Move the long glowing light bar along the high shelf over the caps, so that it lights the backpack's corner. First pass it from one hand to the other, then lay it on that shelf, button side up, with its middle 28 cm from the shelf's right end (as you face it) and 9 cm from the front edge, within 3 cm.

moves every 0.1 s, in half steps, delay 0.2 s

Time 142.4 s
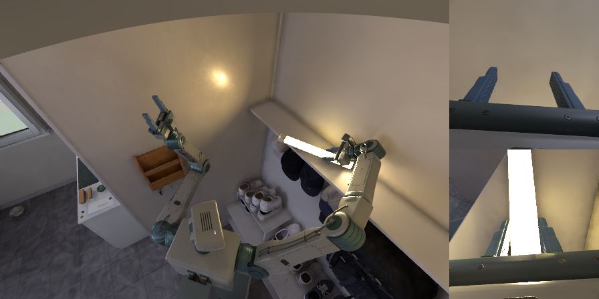C547 R612695420453570553557478579038e587673318 L431597403486403481477522405075e450736440

R493494496502502498534 L542520525515500507500
R485476493504502499500 L565530539517500514500
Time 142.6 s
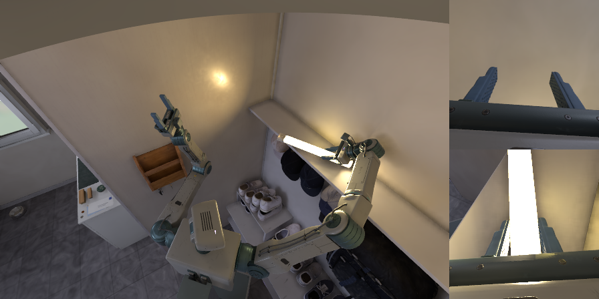C547 R612695421452570553557478579038e587673318 L434599406487403477477525406075e450738440

R472454488508502502500 L590540548522498519500
R451430481515504505500 L609548554525498526500
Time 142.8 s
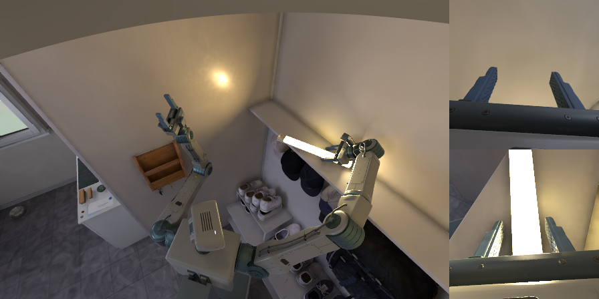C547 R612695421453570554557478579069e587673317 L438600408489404473476529407075e451740440

R430416475523506507500 L615552554526498530500
R411412466529508508500 L618554550524498532500
